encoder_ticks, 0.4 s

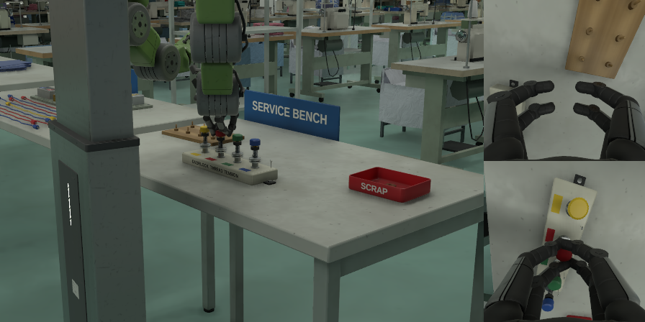R joints -61 10 18 89 112 157 146, 292 178 923, 0 1 -100, 90 45 1, 0, tips 19 -6 147, 18 0 143, -18 10 148, -18 3 142. L joints 32 -25 66 69 56 -142 -132, 391 395 930, 0 0 -100, 91 41 0, 28, tips 19 22 130, 18 -22 131, -18 -22 131, -18 22 130. Torso joints 781. Base. Camera -567 -1415 1313, 49 84 -25, 86 -50 0
1358,2157,2256,3060,3321,3838,3710,0,19,-6,147,18,0,143,-18,10,148,-18,3,142,2415,1768,2795,2833,2681,428,541,28,19,22,130,18,-22,131,-18,-22,131,-18,22,130,781,0,0,2048

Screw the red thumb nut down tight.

1357,2168,2237,3067,3302,3857,3816,0,18,27,124,18,-34,116,-18,-36,112,-18,34,116,2416,1767,2796,2833,2681,427,541,29,19,22,131,18,-22,131,-18,-22,131,-18,22,130,781,0,0,2048
